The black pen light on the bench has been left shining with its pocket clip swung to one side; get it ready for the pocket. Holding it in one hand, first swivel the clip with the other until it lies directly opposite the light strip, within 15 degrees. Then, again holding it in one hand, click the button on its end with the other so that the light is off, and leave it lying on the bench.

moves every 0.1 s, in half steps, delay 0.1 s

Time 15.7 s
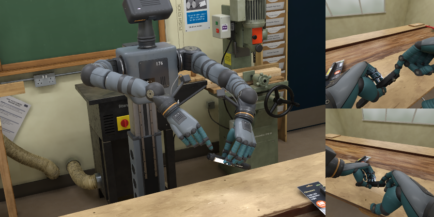C517 R522631595549584523536504407041t515508624i515586625m506544574r490540566l478539560e431582643 L536643589448585489477498597014t516471624i520441625m504443625r487445622l473446609e550605685

R510514508
R500510510 Lt499479493i500511496
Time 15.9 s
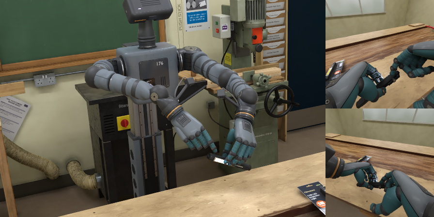C517 R524633595549584523536504407041t515508624i515586625m506544574r490540566l478539560e433583643 L536643589448585489477498597014t515472625i520442625m504443625r487445622l473446609e550605685

R494506512
R490506510
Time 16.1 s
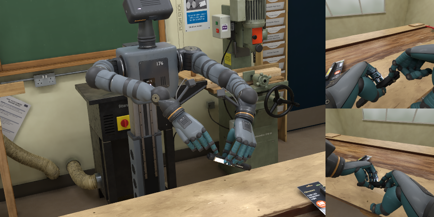C517 R524635596549584523536504407041t515508624i515586625m506544574r490540566l478539560e433583643 L536643589448585489477498597014t515472625i520442625m504443625r487445622l473446609e550605685

R491508508
R491510508i499499500e503500500
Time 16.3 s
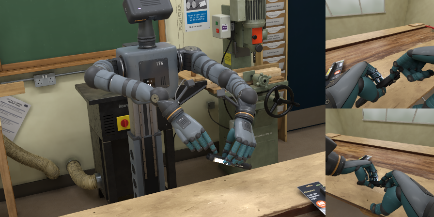C517 R524635597550584523536504407042t515508624i516586625m506544574r490540566l478539560e432583643 L536643589448585490477498597014t515472624i520442625m504443625r487445622l473446609e550605685

R491510508i499498500
hold
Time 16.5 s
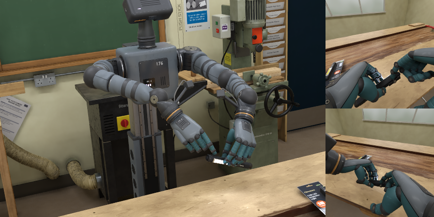C517 R523636597550584523536503407042t515508624i516587625m506544574r490540566l478539560e432582643 L536644589448585490477498597014t515472624i520442625m504443625r487445622l473446609e550605685

Ri499497500
R497504507
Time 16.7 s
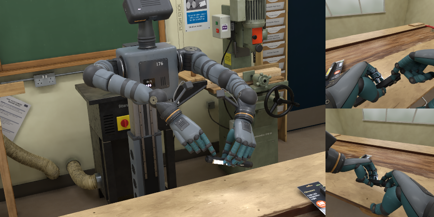C517 R523636597550584522536503407042t515508624i516587625m506544574r490540566l478539560e432582643 L536644589448585490477498597014t514472625i520442625m504443625r487445622l473446609e550605685

Ri499496500
hold
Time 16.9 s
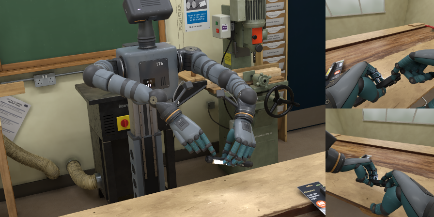C517 R523636597550584522536503407042t515508624i516587625m506544574r490540566l478539560e431582643 L536644589448585490477498597014t514472625i520442625m504443625r487445622l473446609e550605685

Ri498496500
Ri498496500 Lt500478493i500510497m501505498r501504498l499501500
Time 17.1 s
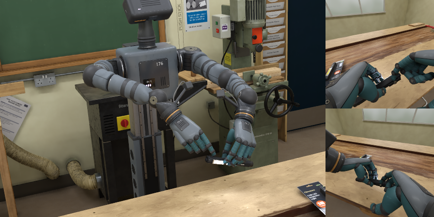C517 R523636597550584522536503407042t515508624i516587625m506544574r490540566l478539560e431582643 L536644589448585490477498597014t514472625i520442625m504444625r487445622l473446609e550605685

R497500509i498496500
R496498512i499496500
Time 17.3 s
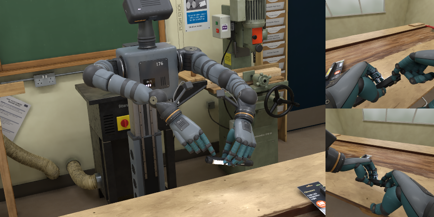C517 R523636597550584522536503407042t515508624i515586625m506544574r490540566l478539560e431582643 L536644589448585489477498597014t514472625i520442625m504444625r487445621l473446609e550605685

R496498512 Lr500502499
R496498512
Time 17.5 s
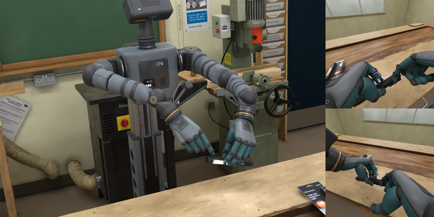C517 R522636598550584523536504407041t515508624i514585625m506544574r490540566l478539560e431581643 L536643589448585489477498597014t514472625i521443625m504444625r488445621l472446609e550605685

hold
hold
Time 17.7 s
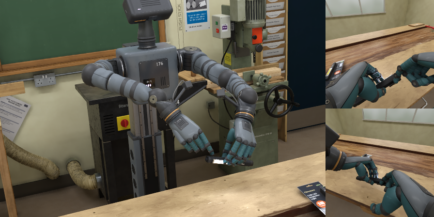C517 R522636599549584523536504407040t515508624i514584625m506544574r490540566l478539560e430581643 L536643589448585489477498597014t514472625i521442626m504444625r488445621l472446609e550605685

R499498506i501502500
R499498506i501503500
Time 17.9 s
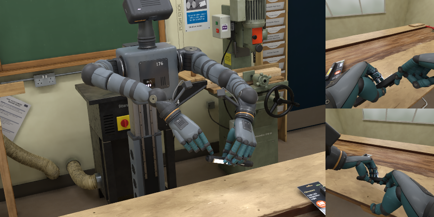C517 R522636599549584523536504407040t515508624i514582625m506544574r490540566l478539560e430581643 L536643589448585489477498597014t514472625i521442626m504443625r487445621l472446609e550605685

hold
hold
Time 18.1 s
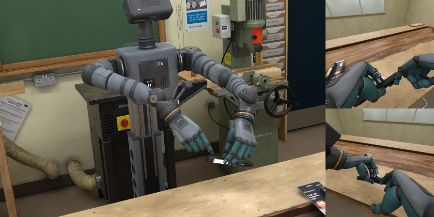C517 R522636599549584523536504407040t515508624i515584625m506544574r490540566l478539560e430581643 L536643589448585489477498597014t514472625i521442626m504443625r487445621l472446609e550605685

R501492504 Lt501478493m500504499l501500499
R498486504i500502500
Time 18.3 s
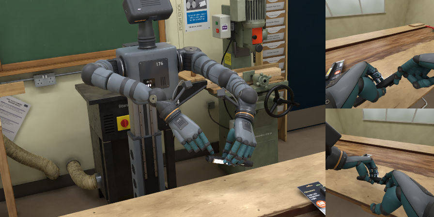C517 R522636599549584523536504407040t515508624i515584625m506544574r490540566l478539560e430581643 L536643589448585489477498597014t514472625i521442626m504443625r487445621l472446609e550605685

R491484501i500501500
R481484497
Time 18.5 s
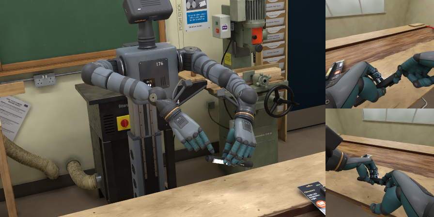C517 R522635599549584523536504407041t515508624i515585625m506544574r490540566l478539560e430580643 L536643589448585489477498597014t514472625i521442626m504443625r487445621l473446609e550605685

R475484496
R475486496
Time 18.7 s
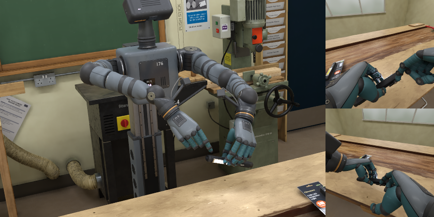C517 R520633598549584523536504407041t515508624i515586625m506544574r490540566l478539560e428580643 L536643589448585489477498597014t514472625i521442626m504443625r487444621l473446609e550605685

R483490497
R491496501
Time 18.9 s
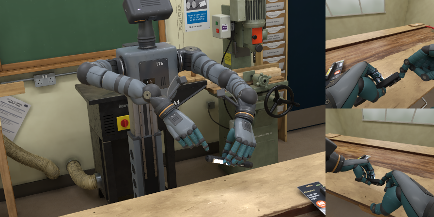C517 R517632597549584523536504407041t515508624i515586625m506544574r490540566l478539560e426580644 L536643589448585489477498597014t514472625i521442626m504443625r487444621l473446609e550605685

hold
R498500504
